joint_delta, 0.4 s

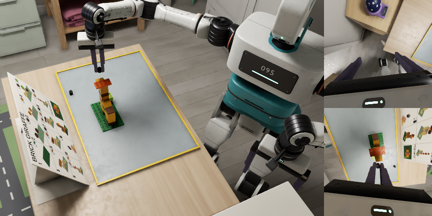R joints 87 81 -64 81 -94 113 -44, 394 -567 227, 0 0 -100, 68 -73 0, 15. L joints 112 36 -90 89 -72 104 -125, 475 180 284, 0 0 -100, 0 -100 0, 128. Torso joints 323. Base. Camera 1082 162 1193, -54 -33 -77, -58 81 6

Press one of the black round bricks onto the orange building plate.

R526448486527516516413485 L498501499502499498500500 T502 B500500500
